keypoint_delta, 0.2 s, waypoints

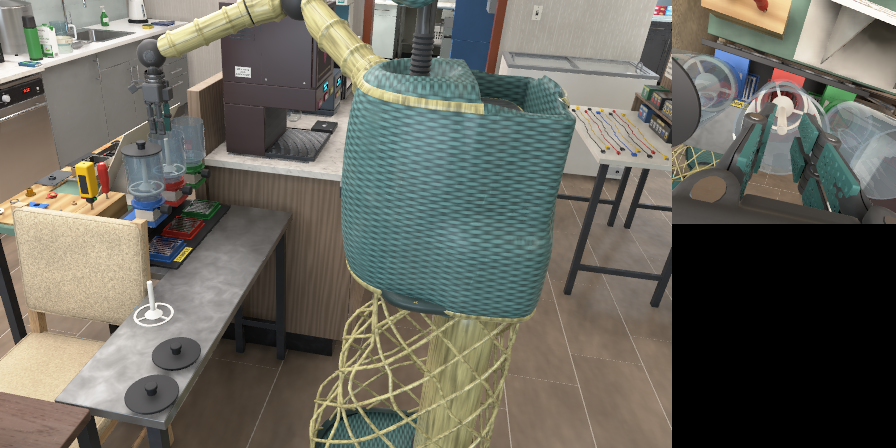R -547 565 1711, 1 100 1, 19 -1 98, 28. Base. Camera 952, 2 46 89, 100 -4 0

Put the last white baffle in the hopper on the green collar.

R507478482499500487505499513 B500500500
